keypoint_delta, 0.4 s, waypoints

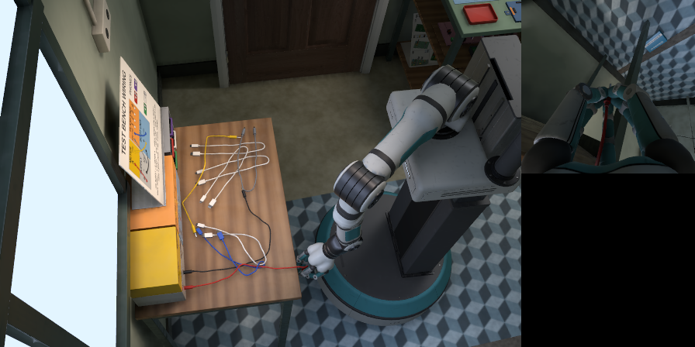R 138 1696 587, -52 84 -13, 4 -13 -99, 6, tips 0 -11 146, 11 -3 146, 7 8 146, -6 9 146, -10 -3 146. Base. Camera 2360, 0 87 50, 100 0 0

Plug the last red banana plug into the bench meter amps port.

R508358501500499489486492505t500512493i484505490m489486488r510487489l518506488 B500500500
